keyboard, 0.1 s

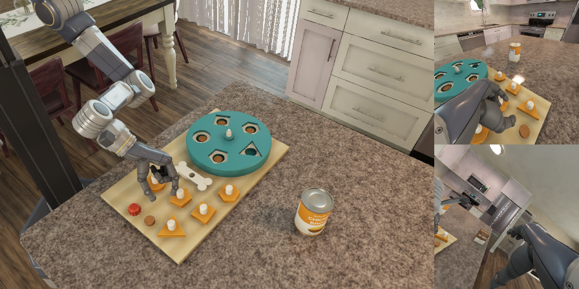R -433 482 396, 54 74 -40, 59 -67 -45, 96, tips 15 -12 123, 21 106 124, 4 106 125, -13 107 122, -28 104 102. L -132 646 475, 18 82 -54, -95 0 -32, 21, tips 15 -22 124, 15 -71 125, 6 -44 73, -10 -40 66, -21 -39 59. Base. Camera 720, 0 71 70, 100 0 0

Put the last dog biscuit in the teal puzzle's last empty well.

L> a9 f7 s10 x1
